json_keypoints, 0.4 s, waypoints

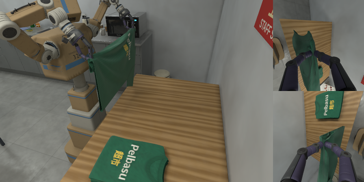R 397 -306 517, 62 1 -79, -79 0 -62, 1, tips 0 6 143, 0 24 144. L 397 303 517, 61 0 -79, 79 0 61, 1, tips 0 -6 143, 0 -24 145. Base. Camera 897 -992 845, -30 77 -56, 94 33 -4
{"right": {"points": [323.2, -306.6, 611.2, 405.4, -305.8, 523.2, 389.1, -305.9, 510.4], "thumb": [0.0, 6.4, 142.7], "index": [0.0, 23.7, 144.4]}, "left": {"points": [322.9, 303.1, 611.7, 405.0, 303.4, 523.5, 388.1, 303.5, 510.4], "thumb": [0.0, -6.0, 142.7], "index": [0.0, -24.0, 144.6]}, "base": [0.0, 0.0, 0.000]}

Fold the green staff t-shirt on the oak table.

{"right": {"points": [323.1, -306.7, 611.5, 404.9, -305.9, 523.2, 389.2, -306.0, 510.8], "thumb": [0.0, 27.0, 127.2], "index": [0.0, -11.5, 127.3]}, "left": {"points": [322.8, 303.2, 612.0, 404.3, 303.5, 523.3, 388.5, 303.6, 511.1], "thumb": [0.0, -27.1, 126.8], "index": [0.0, 13.3, 126.0]}, "base": [-0.1, 0.0, 0.000]}
